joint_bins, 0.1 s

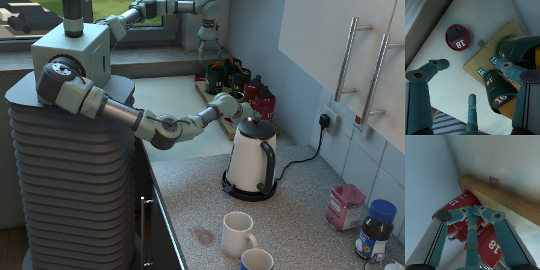R joints 65 -1 -69 63 -137 46 52, 663 199 938, 48 68 -56, -87 27 -41, 0, tips 0 -8 146, 6 4 147, -7 3 146. L joints 118 79 -116 74 -122 111 -32, 414 638 1012, 3 1 -100, 98 18 3, 97, tips 0 56 146, 49 -28 147, -49 -29 146. Torso joints 380. Base. Camera 628 -1462 1827, -9 86 -51, 99 14 6

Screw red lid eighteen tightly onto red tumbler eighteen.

128 128 128 128 128 128 128 0 128 128 128 128 128 128 128 128 128 117 127 129 113 138 118 130 173 128 128 128 128 128 128 128 128 128 128 128 128 128
